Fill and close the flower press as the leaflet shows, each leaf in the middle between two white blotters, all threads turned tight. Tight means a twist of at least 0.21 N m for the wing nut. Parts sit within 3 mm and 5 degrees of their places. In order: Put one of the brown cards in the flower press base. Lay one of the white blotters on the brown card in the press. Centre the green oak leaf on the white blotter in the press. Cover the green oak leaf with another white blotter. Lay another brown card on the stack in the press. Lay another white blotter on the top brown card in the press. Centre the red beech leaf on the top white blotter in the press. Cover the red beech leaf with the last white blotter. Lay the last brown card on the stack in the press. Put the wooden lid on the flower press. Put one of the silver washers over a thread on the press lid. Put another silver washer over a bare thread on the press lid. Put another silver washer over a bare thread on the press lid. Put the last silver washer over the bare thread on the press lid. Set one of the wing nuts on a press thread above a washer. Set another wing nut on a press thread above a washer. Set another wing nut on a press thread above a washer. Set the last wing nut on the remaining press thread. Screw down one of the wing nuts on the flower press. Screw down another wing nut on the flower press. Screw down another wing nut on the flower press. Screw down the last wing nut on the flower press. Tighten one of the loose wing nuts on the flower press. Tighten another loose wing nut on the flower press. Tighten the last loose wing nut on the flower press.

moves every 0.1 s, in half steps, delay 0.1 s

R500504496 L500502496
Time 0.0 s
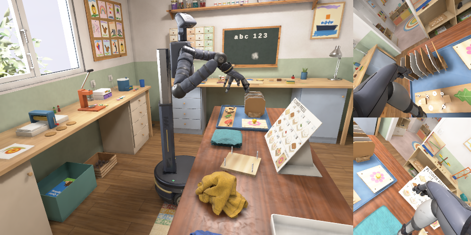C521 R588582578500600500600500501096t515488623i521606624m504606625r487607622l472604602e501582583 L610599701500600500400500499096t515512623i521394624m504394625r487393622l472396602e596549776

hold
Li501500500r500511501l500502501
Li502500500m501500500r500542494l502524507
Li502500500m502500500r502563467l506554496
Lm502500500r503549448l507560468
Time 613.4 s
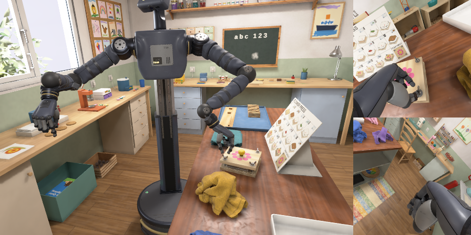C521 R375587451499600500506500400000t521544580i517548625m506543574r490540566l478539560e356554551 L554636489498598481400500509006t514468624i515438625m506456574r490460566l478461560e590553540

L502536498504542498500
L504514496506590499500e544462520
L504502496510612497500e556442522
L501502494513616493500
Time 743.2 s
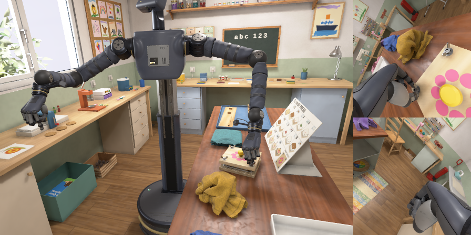C521 R351586470499600500489500401000t521544580i517548625m506543574r490540566l478539560e349554573 L580642472519597483566500575002t515466624i516442625m506456574r490460566l479461559e604534545

L502502498498534498500t500491498i501507498m500500497r500500497
L502504502498538498500i501507497m500500497r500500497l501499497e489486473
L502502500498542500500i501506498m500500497r500500497e491496485
L502504500500542500500t499494498i501504499m500500497r500500497l500500498
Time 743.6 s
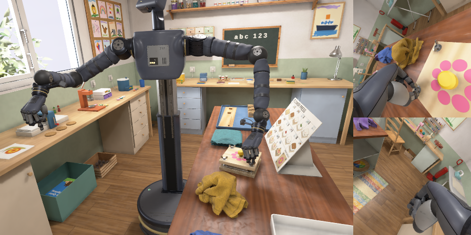C521 R350587470499600500489500401000t521544580i517548625m506543574r490540566l478539560e349554573 L581642472515596477584500555000t516465624i516443625m507456570r490460562l479461556e601529537

L500504500502542500500t499495498i501503499m500500497r500500497l500500498e489506485
L500506500502536500500t498497499i500502500m500500497r500499498l500499498
L500506500500520500500m500500499l500499499
L500504500500508500500i500502499r499499500l500499501
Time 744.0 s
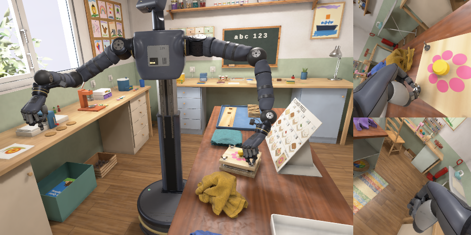C521 R351587470499600500489500401000t521544580i517548625m506543574r490540566l478539560e349554573 L581642472508596474595500530000t516465624i516443625m507456566r490459559l479460553e599531534

Lt498497499i500501499m500500501r499499501l500500501
Lt498498499i500500499m500500502r500500502l500500502
L500504498500504500500m500500503r500500502
L500504498500522500500t499496499i501503500m500500502e494510495
